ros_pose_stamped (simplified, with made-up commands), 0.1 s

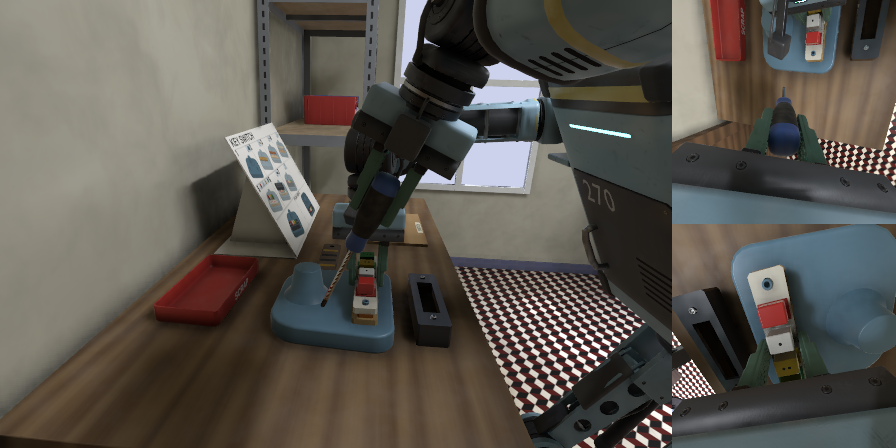R 488 27 71, -1 0 -100, 100 1 -1, 35. L 483 199 241, 38 -18 -91, -89 20 -41, 29. Base. Camera 487 644 364, 8 -95 -31, -100 -9 2
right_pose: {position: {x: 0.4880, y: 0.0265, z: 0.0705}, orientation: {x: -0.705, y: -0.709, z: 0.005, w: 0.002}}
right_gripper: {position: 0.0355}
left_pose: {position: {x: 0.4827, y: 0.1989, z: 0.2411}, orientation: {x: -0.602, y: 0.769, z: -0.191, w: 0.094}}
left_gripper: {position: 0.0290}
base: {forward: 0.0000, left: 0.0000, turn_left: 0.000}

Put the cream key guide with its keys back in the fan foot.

right_pose: {position: {x: 0.4881, y: 0.0255, z: 0.0665}, orientation: {x: -0.705, y: -0.709, z: 0.006, w: 0.001}}
right_gripper: {position: 0.0000}
left_pose: {position: {x: 0.4828, y: 0.1987, z: 0.2414}, orientation: {x: -0.602, y: 0.769, z: -0.191, w: 0.094}}
left_gripper: {position: 0.0000}
base: {forward: 0.0000, left: 0.0001, turn_left: 0.000}
